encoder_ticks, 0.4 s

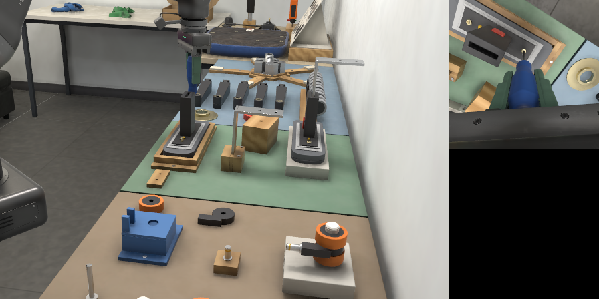R joints -3 44 68 0 68 -156, 643 -35 934, 0 0 -100, 35 94 0, 27. Torso joints 414. Base. Camera -200 -957 1267, 67 63 -40, 70 -72 3
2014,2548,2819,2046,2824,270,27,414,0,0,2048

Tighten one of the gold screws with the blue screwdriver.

2015,2550,2822,2047,2819,846,0,414,0,0,2048
